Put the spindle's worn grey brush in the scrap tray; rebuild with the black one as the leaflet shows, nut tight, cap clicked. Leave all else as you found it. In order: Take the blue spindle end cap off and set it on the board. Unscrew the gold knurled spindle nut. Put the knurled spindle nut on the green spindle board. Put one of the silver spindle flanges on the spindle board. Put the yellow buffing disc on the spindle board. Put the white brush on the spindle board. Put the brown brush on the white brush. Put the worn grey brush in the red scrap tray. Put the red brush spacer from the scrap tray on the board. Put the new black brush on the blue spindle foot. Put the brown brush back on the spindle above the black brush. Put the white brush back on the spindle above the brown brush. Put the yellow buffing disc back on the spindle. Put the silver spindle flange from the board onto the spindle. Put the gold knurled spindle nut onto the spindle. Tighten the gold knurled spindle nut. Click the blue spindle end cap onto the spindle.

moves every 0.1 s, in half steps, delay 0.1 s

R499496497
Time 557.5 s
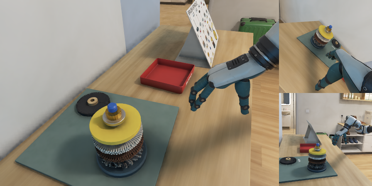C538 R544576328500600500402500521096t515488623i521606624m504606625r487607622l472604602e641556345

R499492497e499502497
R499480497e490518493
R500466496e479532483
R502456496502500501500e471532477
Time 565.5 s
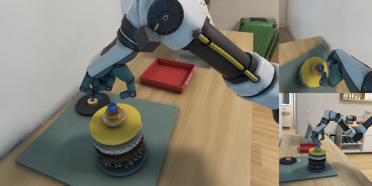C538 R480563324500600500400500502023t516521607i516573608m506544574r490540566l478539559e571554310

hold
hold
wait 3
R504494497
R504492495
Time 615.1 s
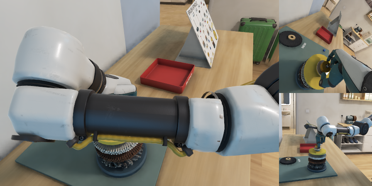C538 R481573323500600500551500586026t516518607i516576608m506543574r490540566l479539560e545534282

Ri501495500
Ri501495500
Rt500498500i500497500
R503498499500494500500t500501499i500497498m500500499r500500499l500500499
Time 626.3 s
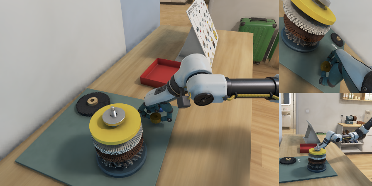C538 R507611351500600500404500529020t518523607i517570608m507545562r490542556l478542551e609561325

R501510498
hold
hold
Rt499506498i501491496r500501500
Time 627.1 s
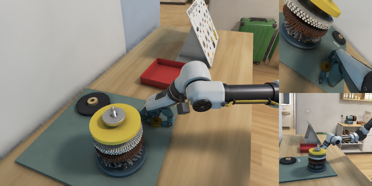C538 R507615352500600499404500529022t517522607i517571608m507545562r490542556l478542551e608562324

R499494497t498487508i498517510m500499505r500499504l500499501
R499482497t498487514i498515514m500499506l501498505
R501466498t499489513i499512513m500500506r500499507
R503454499501500498500i499508507m500500506l500499503
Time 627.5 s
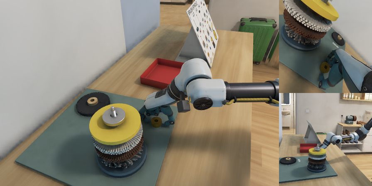C538 R507612351500600500404500529041t516508618i515584620m507544567r490541560l479540554e608562324

R500438500i500504502m500499505r500500504l500500502
R498440499i500501500m500499504l500500502
R501454498r500500502
R502474496m500500501l500500502
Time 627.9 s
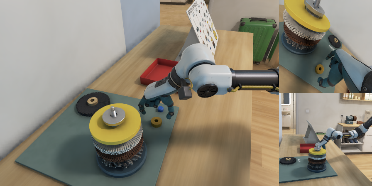C538 R507602352500600500404500529046t516506622i515589623m507544573r490541565l478539557e610558329

R501488498
Rt499499500
hold
hold
Rt499500500
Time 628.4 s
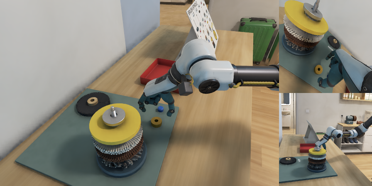C538 R507600352500600500404500529047t514505622i515589623m507544574r490540566l478539559e610557331

hold
R499496497
hold
hold
R501498498
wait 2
Rm500500501
Rt500496502i502505502m499501512
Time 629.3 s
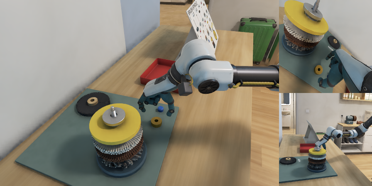C538 R507600352500600500404500529046t514505622i515589623m507544574r490540566l478539559e610557331

Rt501490502i505510502m498513534
Rt501487501i506514501m499543547
Rt501488499i506508500m501557537
Rt500492499i504505499m502544516
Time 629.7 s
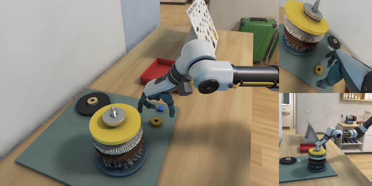C538 R507600352500600500404500529076t515494624i520602625m505568618r490540566l478539559e610557331

Ri502503499m501526502
hold
Rm500506500
hold
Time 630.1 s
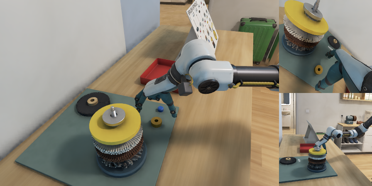C538 R507600352500600500404500529096t515488623i523606624m506605625r490540566l478539559e610557331

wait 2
R494478490t500512502i500490502m500493500
R484456482t500516501i500484501m500488500
R472432469t500513501m500488500
R463414461t500504500i500496500m500495500
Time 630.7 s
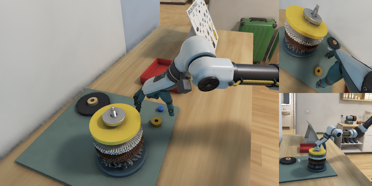C538 R506596350500600500404500529086t515497625i523597626m506600625r490540566l478539559e608557330

R456406453t500501500i501499500m500495500
R451406448
R448408442
R444416440
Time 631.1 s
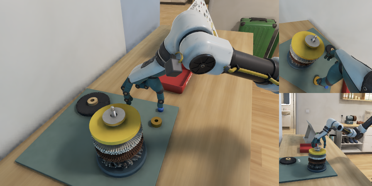C538 R497579341500600500404500529074t515503624i524591625m506592625r490540566l478539559e595558325

R441428437
R439440436
R450456446
R466474460
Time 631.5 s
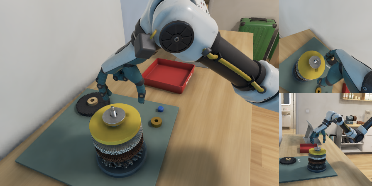C538 R484564329500600500404500529073t515503624i524590625m506591625r490540566l478539559e574557309

R484486477
R495494491
hold
hold
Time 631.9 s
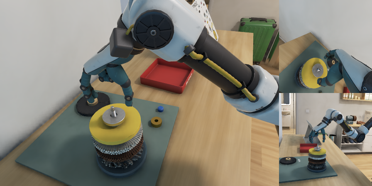C538 R480561323501600500404500529073t515503624i524590625m506591625r490540566l478539559e568555302

hold
R502510496t500505500i500494500m500495500
R504526497
R504542497t500505500i500494500m500495500
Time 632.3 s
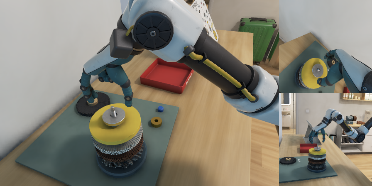C538 R479562323500600500404500529071t515504624i524589625m506590625r490540566l478539559e568556302

R503548499t500501500i500499500m500499500
R501544498t500505500i499497500m500497500
R501532498t500502500i500499500
R502516496t500506500i500496500m500497500
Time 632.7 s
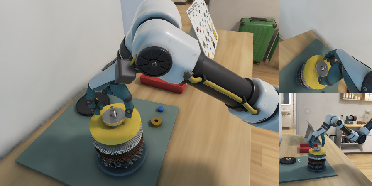C538 R480572323501600500404501529061t515508624i524584625m506585625r490540566l478539559e572559301

Rt501500500i500501500m500499500
Rt500499500i500501500
hold
Rt500499500
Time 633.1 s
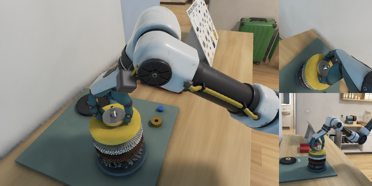C538 R480574323500600500404500529057t515510624i524583625m506583625r490540566l478539559e573560301

Rt500505500i500495500m500495500
hold
Rt500505500i500495500m500495500
Rt500499500i500495500m501500500
Rt500503500i500499500m500498500
Rt501511499i499496500m500495499r500500498l501500499
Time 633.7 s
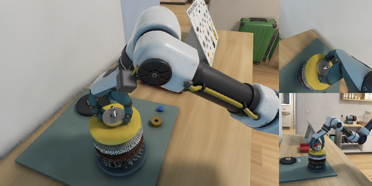C538 R480574323500600500404500529052t515512625i524578625m506579625r490540566l478539559e573560301

Rt501520497i499493499m500492498r500500497l501500497
Rt501520497i499492499m500491498
R503488499t501520497i499490499m500490498r500500497
R501476498i499489499m500489498r499500497l500500498
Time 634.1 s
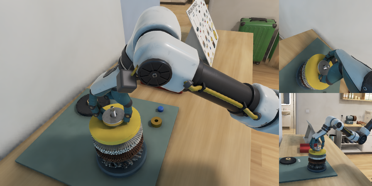C538 R480574323500600500404500529049t515514624i524578625m506578625r491540563l479539556e573560301

R501458498l500500498
R501442498t501520497r500500497l500501498
R507436503
R515444509i499490498m500490497r500501497l500501498
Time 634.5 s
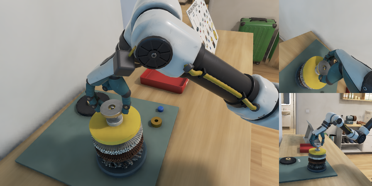C538 R479566324500600500404500529048t515514624i524577626m506578626r490540560l479540554e571558302

R530468525
R546494544
R559524557r500501499l500501498
R563546559
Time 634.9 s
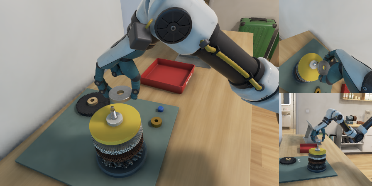C538 R486562331500600500404500529048t515514624i524577625m507577625r490541557l478541552e574556310

R558564554
R553578547r500501499
R547588542
R542594538
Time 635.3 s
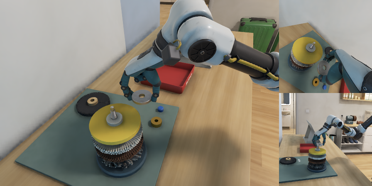C538 R498577342500600500404500529048t515514624i524577625m507577625r490542556l478542551e593557325

R538594536
R537592533
R529584527
R519574516
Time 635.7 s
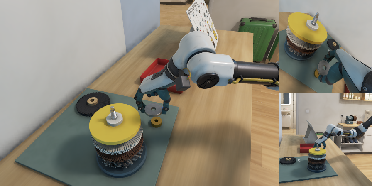C538 R506597349501600500404501529048t515514624i524577625m507577625r490542556l478542551e607557330

R508554506
R503536499
R499516497
R501504498
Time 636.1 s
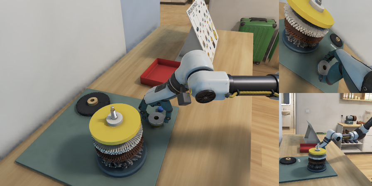C538 R507608351500600500404500529048t515514624i524577625m507577625r490542556l478542551e609560327

R501498498
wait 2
Rt501515498i499493499m500493499
R501496498t500505500i500498500m500498500
Rt500499500i500501500m500501500
Rt500497500i500503500m500503500
